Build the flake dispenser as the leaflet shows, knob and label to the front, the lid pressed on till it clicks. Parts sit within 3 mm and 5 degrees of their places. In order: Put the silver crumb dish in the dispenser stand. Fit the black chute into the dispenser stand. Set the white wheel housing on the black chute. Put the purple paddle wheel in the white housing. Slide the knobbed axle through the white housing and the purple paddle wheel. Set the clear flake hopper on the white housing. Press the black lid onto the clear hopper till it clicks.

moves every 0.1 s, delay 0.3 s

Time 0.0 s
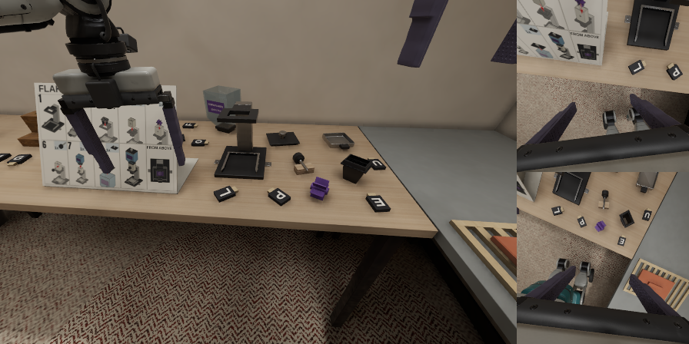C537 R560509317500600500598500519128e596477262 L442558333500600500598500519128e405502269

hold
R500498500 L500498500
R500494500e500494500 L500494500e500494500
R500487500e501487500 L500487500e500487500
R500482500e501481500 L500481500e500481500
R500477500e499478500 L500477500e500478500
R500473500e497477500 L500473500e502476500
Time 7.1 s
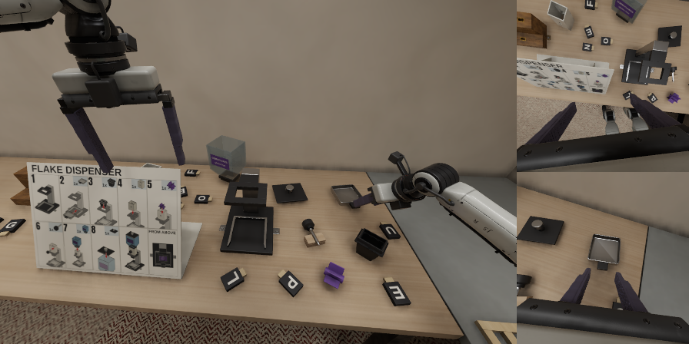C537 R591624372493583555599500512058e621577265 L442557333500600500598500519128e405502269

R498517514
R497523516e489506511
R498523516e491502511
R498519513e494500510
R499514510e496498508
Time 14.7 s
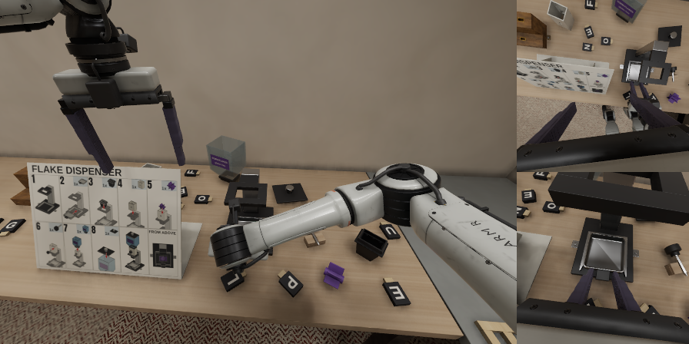C537 R490633335504585553600500493044e559555310 L442558333500600500598500519128e405502269

R500503502
R501504504
R501503505
R500501505
hold
R500499505
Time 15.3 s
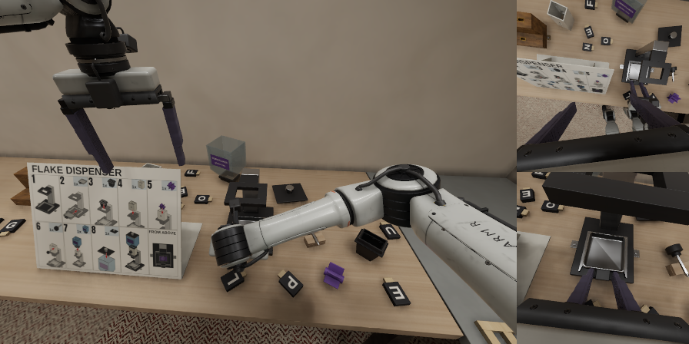C537 R491634336504585553600500493044e560556310 L442558333500600500598500519128e405502269

hold
hold
R500494493
R501486484
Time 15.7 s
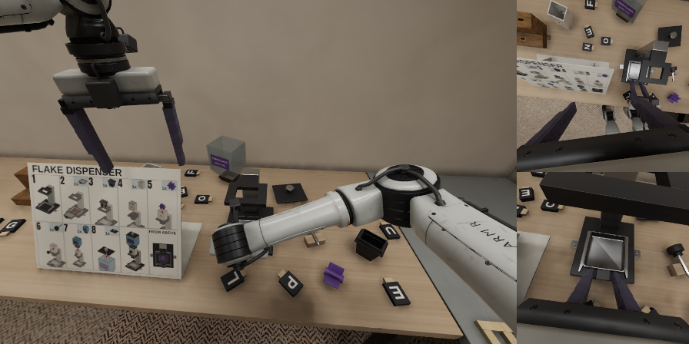C537 R490634337504585552600500493044e559556310 L442557333500600500598500519128e405502269

R503473483498500501500
R508459491496500501500
R511452498494500500500
R513450500493500500500
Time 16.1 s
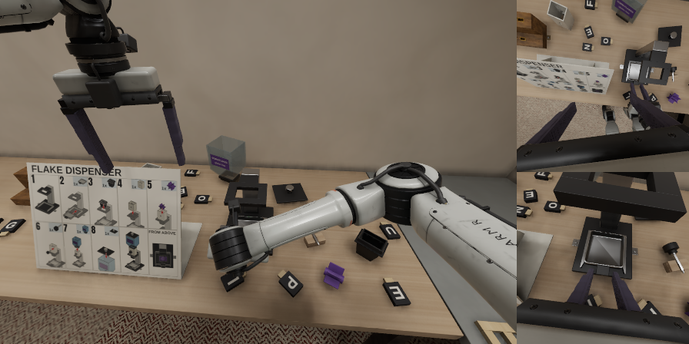C537 R491628332503585552600501493044e561553311 L442558333500600500598500519128e405502269

R512450501493500500500
R513450501493500500500
R515451501493500500500
R519453502493500500500
